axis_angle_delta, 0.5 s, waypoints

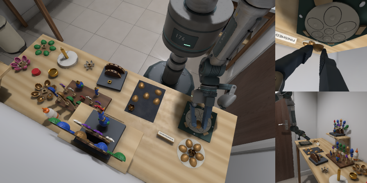R 589 257 62, 70 34 -63, -38 92 8, 26. Base. Camera 872 80 699, -40 -20 -89, -49 87 3

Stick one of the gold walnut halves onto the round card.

position: -0.3 2.5 -0.9; rotation: 0.65 0.21 0.73 0.6; gripper: 1.9
base: 0.0 0.0 0.0
